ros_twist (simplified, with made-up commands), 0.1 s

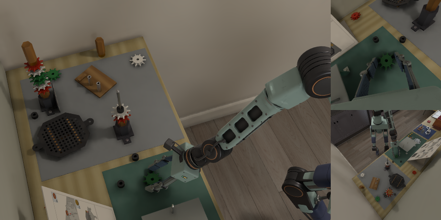R 624 242 828, 61 18 -77, 28 -96 0, 61. Base. Camera 360 806 2111, 21 -52 -83, -93 -37 0

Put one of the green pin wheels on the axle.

twist: {linear: {x: 0.000, y: 0.000, z: 0.090}, angular: {x: 0.00, y: 0.00, z: 0.00}}
gripper: {position: 0.055}
cmd_vel: {linear: {x: 0.000, y: 0.000}, angular: {z: 0.00}}
